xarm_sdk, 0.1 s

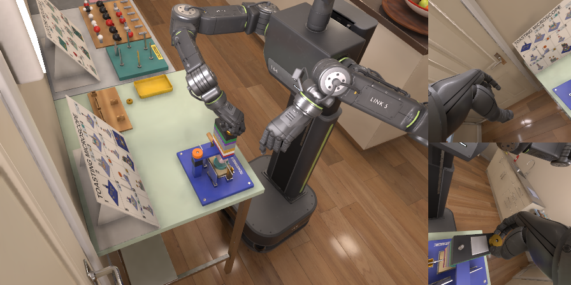R 420 72 248, 0 0 -100, -60 80 0, 22, tips 12 22 105, 20 57 105, 6 56 106, -8 34 55, -18 33 50. L 472 280 419, 0 0 -100, -100 4 0, 33, tips 13 -8 105, 12 -70 105, 5 -37 62, -9 -34 56, -18 -33 50. Base. Camera 926 606 1046, -41 -50 -76, -81 58 6
right.set_servo_cartesian([419.8, 71.9, 248.0, -180.0, -0.3, -143.3])
right.set_gripper_position(230)
right.move_thumb(12.1, 21.6, 104.7)
right.move_index(20.4, 56.5, 105.5)
right.move_middle(5.7, 55.6, 105.8)
right.move_ring(-8.4, 33.9, 55.1)
right.move_little(-18.0, 32.6, 50.0)
left.set_servo_cartesian([471.6, 280.5, 419.4, 179.9, -0.1, -92.3])
left.set_gripper_position(347)
left.move_thumb(13.0, -7.9, 104.5)
left.move_index(12.4, -70.2, 105.3)
left.move_middle(5.5, -36.7, 62.1)
left.move_ring(-8.6, -33.7, 55.7)
left.move_little(-18.2, -32.5, 49.9)
base.move(0.0, 0.0, 0.0)

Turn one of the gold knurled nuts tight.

right.set_servo_cartesian([418.9, 71.2, 247.4, -179.9, -0.4, -145.3])
right.set_gripper_position(69)
right.move_thumb(13.1, 28.6, 102.7)
right.move_index(19.4, 55.5, 104.5)
right.move_middle(5.7, 52.6, 103.8)
right.move_ring(-8.5, 34.3, 54.4)
right.move_little(-17.4, 32.7, 49.3)
left.set_servo_cartesian([471.4, 280.6, 419.4, 179.9, -0.1, -92.4])
left.set_gripper_position(344)
left.move_thumb(12.9, -8.3, 104.5)
left.move_index(12.4, -70.3, 105.3)
left.move_middle(5.5, -36.7, 62.2)
left.move_ring(-8.6, -33.7, 55.9)
left.move_little(-17.4, -32.3, 49.3)
base.move(0.1, -0.1, 0.0)
